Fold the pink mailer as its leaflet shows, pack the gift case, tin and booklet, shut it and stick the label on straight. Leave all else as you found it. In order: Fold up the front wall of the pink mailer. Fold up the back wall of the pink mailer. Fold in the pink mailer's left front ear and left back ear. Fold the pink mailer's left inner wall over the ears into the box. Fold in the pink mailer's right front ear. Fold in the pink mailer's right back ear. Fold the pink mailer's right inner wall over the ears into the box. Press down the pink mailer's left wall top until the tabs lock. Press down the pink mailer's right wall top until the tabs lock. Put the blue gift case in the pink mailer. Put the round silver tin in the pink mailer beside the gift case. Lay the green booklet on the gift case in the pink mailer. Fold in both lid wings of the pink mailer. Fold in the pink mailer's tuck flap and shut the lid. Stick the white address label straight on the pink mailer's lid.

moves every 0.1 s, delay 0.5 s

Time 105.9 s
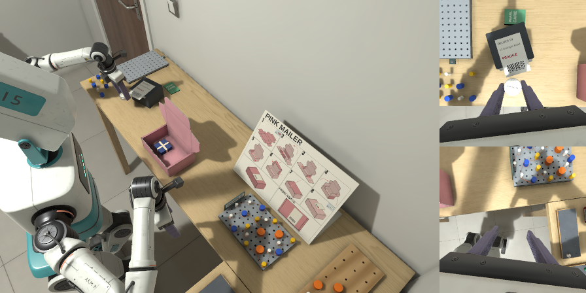C552 R457749366516598507538500408080e446704290 L386756529512598512573500432047e305709518

L530499464499502500500e542496506
L528499466499502500500e542498503
L527499467499502500500e542497500
L527499468500502499500e541495497
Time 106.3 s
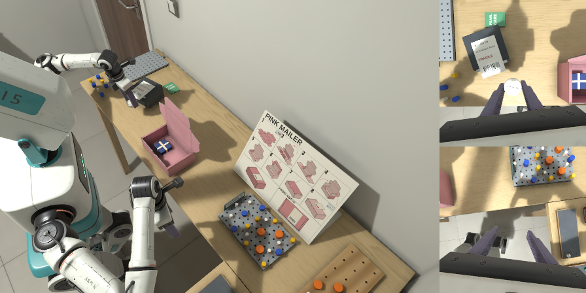C552 R457748366516599507538500408080e446704290 L399755514512598513571500430047e319709523

L527499468500502499500
L528498467
L528498467499502499500
L528499467
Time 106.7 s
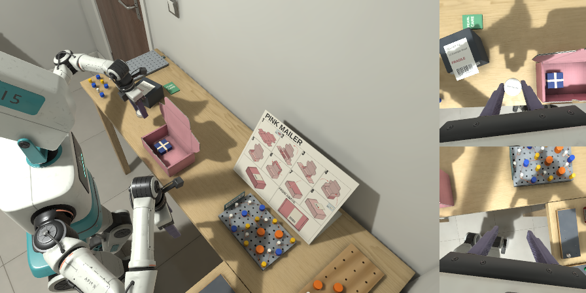C552 R457749366516598507538500408080e446704290 L412754498512599512569501428047e338706526

L530499464500502500500
L532498461500503500500
L533498460
L532499461500502499500
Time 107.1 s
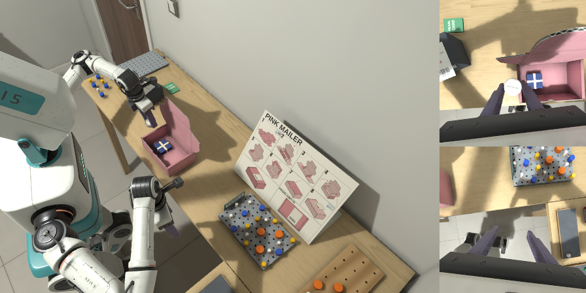C552 R457749366516599507538500408080e446704290 L424754483512599512568500426047e358704523

L526499468500502499500
L519502478
L510516489499501499500e508504493
L503532497
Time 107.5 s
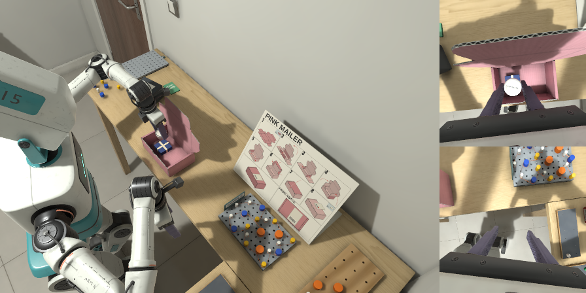C552 R457749366516599507538500408080e446704290 L438753467512599511565501424047e378703515

L500541501
L500542500
L500533500
L500522500
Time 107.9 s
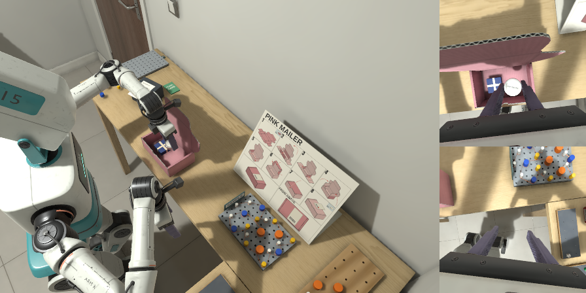C552 R457749366516598507538500408080e446704290 L448754454513598511564500423047e392702504

L500513500
L499508500
hold
hold
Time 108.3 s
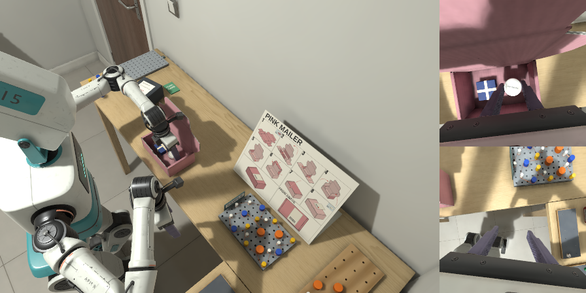C552 R457749366516599507538500408080e446704290 L448771454513599511563500423047e392709505

L500500500500500500512
hold
hold
hold
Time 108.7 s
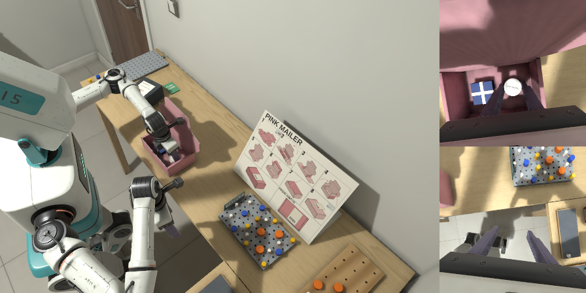C552 R457749366516599507538500408080e446704290 L448777454514598511563500423047e392712505

L500496500
L500478500
L501459500
L500451500
L498454501
